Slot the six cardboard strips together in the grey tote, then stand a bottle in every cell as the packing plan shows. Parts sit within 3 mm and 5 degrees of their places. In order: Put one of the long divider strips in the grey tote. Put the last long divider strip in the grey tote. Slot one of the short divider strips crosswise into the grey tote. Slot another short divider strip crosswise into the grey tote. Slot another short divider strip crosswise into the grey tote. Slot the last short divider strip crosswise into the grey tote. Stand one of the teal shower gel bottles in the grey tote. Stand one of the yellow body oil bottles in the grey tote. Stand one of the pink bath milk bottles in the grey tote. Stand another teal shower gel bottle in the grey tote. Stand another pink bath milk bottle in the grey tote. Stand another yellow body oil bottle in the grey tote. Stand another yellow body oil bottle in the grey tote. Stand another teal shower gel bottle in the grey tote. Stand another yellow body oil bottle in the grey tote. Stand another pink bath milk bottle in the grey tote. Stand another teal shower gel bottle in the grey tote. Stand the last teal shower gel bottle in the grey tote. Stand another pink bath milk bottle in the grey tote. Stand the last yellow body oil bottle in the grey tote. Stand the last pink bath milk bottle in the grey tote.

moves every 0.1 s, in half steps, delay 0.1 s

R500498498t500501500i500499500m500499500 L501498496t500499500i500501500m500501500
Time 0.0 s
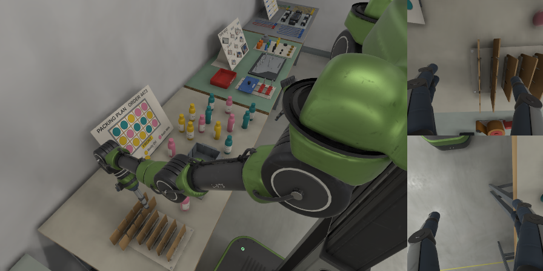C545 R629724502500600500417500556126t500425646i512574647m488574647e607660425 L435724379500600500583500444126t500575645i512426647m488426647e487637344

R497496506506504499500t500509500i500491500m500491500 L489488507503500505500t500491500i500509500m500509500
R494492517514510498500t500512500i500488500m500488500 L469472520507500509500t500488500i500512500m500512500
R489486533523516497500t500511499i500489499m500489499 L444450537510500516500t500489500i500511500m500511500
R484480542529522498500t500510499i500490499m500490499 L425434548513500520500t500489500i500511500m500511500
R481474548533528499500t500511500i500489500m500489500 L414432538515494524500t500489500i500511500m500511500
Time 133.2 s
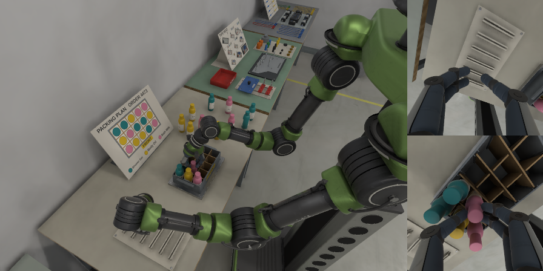C545 R496725424502600503592497540021t500479645i512520645m488514646e594693435 L457712346500600500511500599019t500519645i512483647m488482647e539676328

Rt500499501m500508500
Ri500501501m500503500
hold
R502482500t500499500i500501500
R502454500
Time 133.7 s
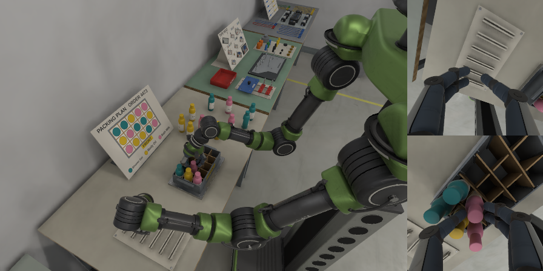C545 R496725424501600503592497540030t500476646i512523646m488524646e594693435 L457712346500600500511500599019t500519645i512483647m488482647e539676328

R501420508t500498500i500502500m500501500
R501396520
R497408550i500501500
R494446588498500500500
R489490618
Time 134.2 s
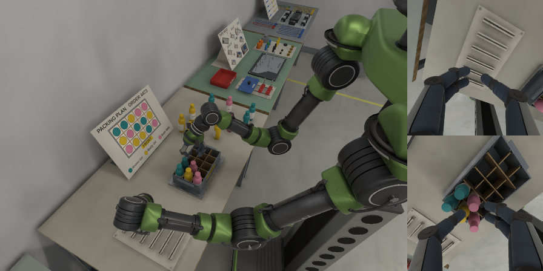C545 R495708429501600503592498540034t500474646i512525646m488525647e589691435 L457712346500600500511500599019t500519645i512483647m488482647e539676328

R489510634
R489518638498498500500
R489516638
R487518637
R487518636500500502500
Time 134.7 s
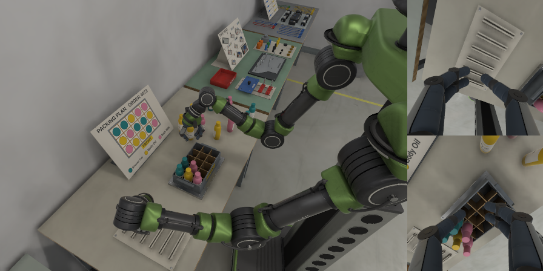C545 R492711457501600501591498541034t500474646i512525646m488525647e585690443 L457712346500600500511500599019t500519645i512483647m488482647e539676328

R487516636
R489516636498500502500
R488514626
R491512608
R493508576500500502500
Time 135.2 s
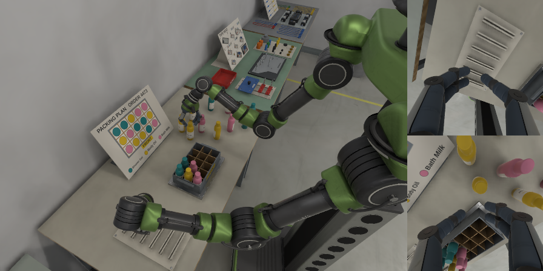C545 R489715486501600500591500541034t500474646i512525646m488525647e579686454 L457712346500600500511500599019t500519645i512483647m488482647e539676328

R498502540
hold
hold
hold
hold
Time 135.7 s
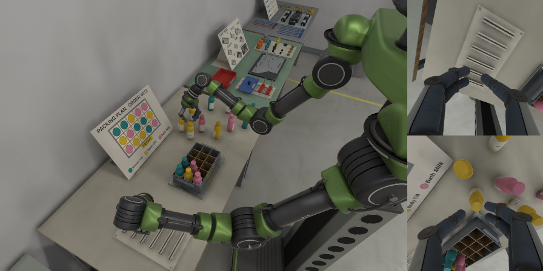C545 R488715493500600499591500541034t500474646i512525646m488525647e576684459 L457712346500600500511500599019t500519645i512483647m488482647e539676328

hold
R502520498t500501500
R502540498t500504499i500498500m500497500
R504554499t500503500i500497500
R502552500502502500500t500505499i500496499m500496499
R504536501t500500501i500498500m500499500
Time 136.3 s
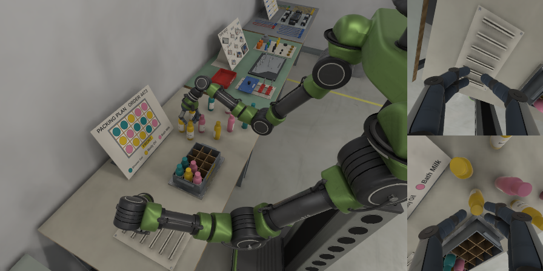C545 R488721493500600499591500541029t500477645i512524646m488523646e577685458 L457712346500600500511500599019t500519645i512483647m488482647e539676328

Rt500499500
R502502498
Rt500504500i500497500m500497500
Ri500496500m500495500
Rt500505500i500496500
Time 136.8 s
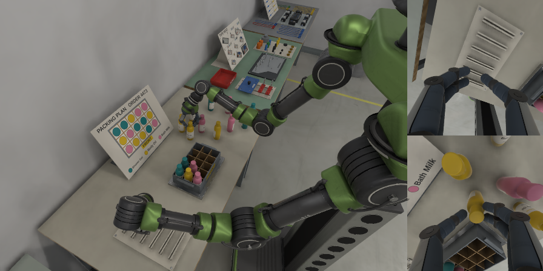C545 R489725493500600500592500540026t500478645i512521646m488521646e578685457 L457712346500600500511500599019t500519645i512483647m488482647e539676328

Rt500505500i500496500m500496500
Rt500505500i500501500m500495500
Rt500499500i500501500
Rt500503498i500496499m500498499
Rt500509496i500492498m500494497
R502494498m500495498
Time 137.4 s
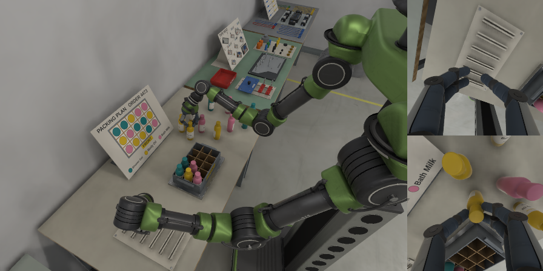C545 R489725493500600500592500540018t500482646i512519647m488516647e579685457 L457712346500600500511500599019t500519645i512483647m488482647e539676328

R503472494t500510497i500493498m500494498
R504444488t500510496i500492497m500493497
R508418469i500491497
R515402448t500511496i500490497m500492497
R523404422t500512496i500489497m500491497
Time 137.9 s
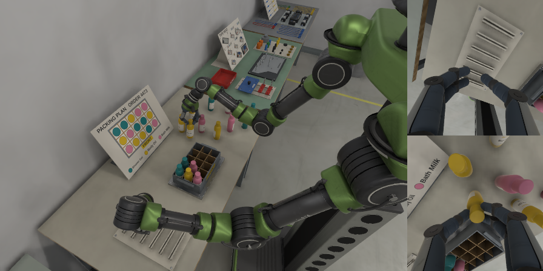C545 R489718492500600500592500540015t500484645i512518646m488516646e578685457 L457712346500600500511500599019t500519645i512483647m488482647e539676328

R529416407500500498500t500513495i500488496m500489496
R535440394
R540460387
R543480381
R545492379500500498500
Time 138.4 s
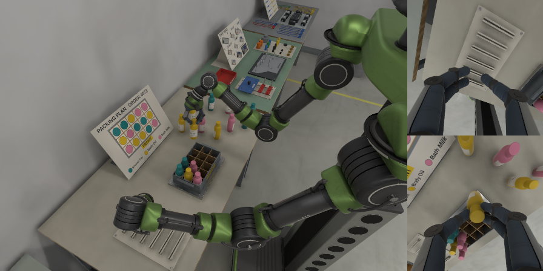C545 R495702472500600501592499540015t500485645i512518647m488515646e581688450 L457712346500600500511500599019t500519645i512483647m488482647e539676328

R545498379
R545500379
R545500379498500498500
R543502379
R533504379
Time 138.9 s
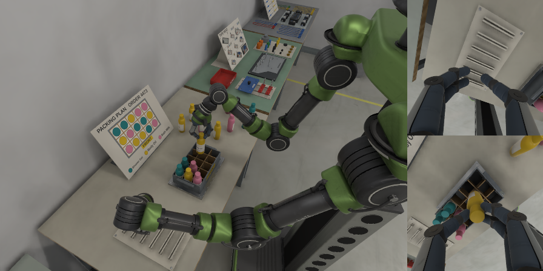C545 R504701446501600502592498540015t500485645i512518647m488515646e592692440 L457712346500600500511500599019t500519645i512483647m488482647e539676328

R519508381500498498500
R500510397
R489510418
R489506452
R493502479
